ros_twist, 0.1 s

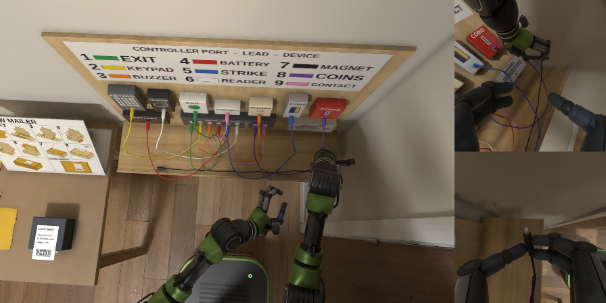R 610 -359 122, 6 -38 -92, -99 -14 -1, 6, tips 0 -13 129, 12 10 131, -12 9 130. L 498 -189 172, 75 -63 -21, -57 -44 -69, 48, tips 0 33 130, 12 -32 131, -12 -32 131. Base. Camera 394 -37 1268, 22 3 -98, 5 -100 -2

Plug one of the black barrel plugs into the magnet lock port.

right_twist: {linear: {x: -0.020, y: -0.003, z: 0.161}, angular: {x: -0.32, y: -0.10, z: -0.05}}
right_gripper: {position: 0.000}
right_thumb: {thumb_x: 0.000, thumb_y: 0.000, thumb_z: 0.000}
right_index: {index_x: 0.000, index_y: 0.000, index_z: 0.000}
right_middle: {middle_x: 0.000, middle_y: 0.000, middle_z: 0.000}
left_twist: {linear: {x: 0.000, y: 0.000, z: 0.000}, angular: {x: 0.00, y: 0.00, z: 0.00}}
left_gripper: {position: 0.048}
left_thumb: {thumb_x: 0.000, thumb_y: 0.000, thumb_z: 0.000}
left_index: {index_x: 0.000, index_y: 0.000, index_z: 0.000}
left_middle: {middle_x: 0.000, middle_y: 0.000, middle_z: 0.000}
cmd_vel: {linear: {x: 0.000, y: 0.000}, angular: {z: 0.00}}
